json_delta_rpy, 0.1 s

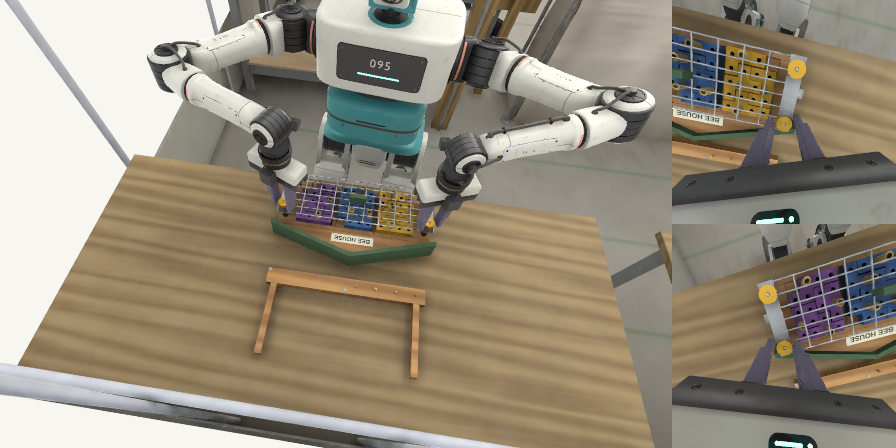R 415 -166 109, 0 0 -100, 33 95 0, 35. L 377 204 107, 0 0 -100, -45 89 0, 35. Base. Camera 882 58 878, -49 -9 -87, -24 97 4

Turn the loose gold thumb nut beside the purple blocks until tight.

{"right": {"rotation": {"roll": -0.1, "pitch": 0.1, "yaw": 12.5}}, "left": {"rotation": {"roll": 0.0, "pitch": 0.0, "yaw": 12.5}}}
